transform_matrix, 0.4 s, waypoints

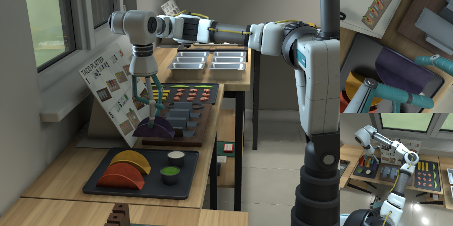R 544 -4 120, 2 0 -100, -99 13 -2, 80, tips 0 53 154, 37 21 200, -37 21 200. Camera 384 1229 614, 6 -93 -36, -100 -5 -4
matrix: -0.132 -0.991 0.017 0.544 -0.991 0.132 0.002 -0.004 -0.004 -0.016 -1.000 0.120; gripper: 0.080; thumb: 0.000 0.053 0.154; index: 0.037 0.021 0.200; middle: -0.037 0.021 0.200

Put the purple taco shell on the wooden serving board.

matrix: -0.127 -0.992 0.004 0.480 -0.992 0.127 0.000 -0.172 -0.001 -0.004 -1.000 0.119; gripper: 0.064; index: 0.030 0.020 0.200; middle: -0.031 0.020 0.200
